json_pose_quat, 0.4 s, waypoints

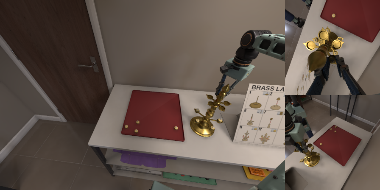R 595 -48 276, 0 0 -100, 57 82 0, 21. Camera -4 166 728, 66 27 -70, 38 -93 0
{"arm": {"position": [0.595, -0.048, 0.276], "rotation": [0.001, 0.297, 0.955, 0.001], "gripper": 0.021}}

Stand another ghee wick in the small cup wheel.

{"arm": {"position": [0.596, -0.048, 0.276], "gripper": 0.032}}
